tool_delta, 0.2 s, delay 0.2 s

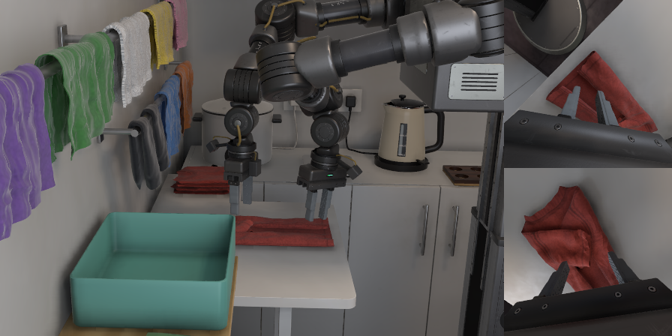R -18 577 1551, 0 100 -3, 35 2 94, 72. L 160 585 1507, -11 99 0, -83 -9 -55, 30. Base. Camera 645, 0 30 95, 100 -1 0

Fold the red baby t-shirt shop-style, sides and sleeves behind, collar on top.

R461537488502498536489 L518505489500500520500
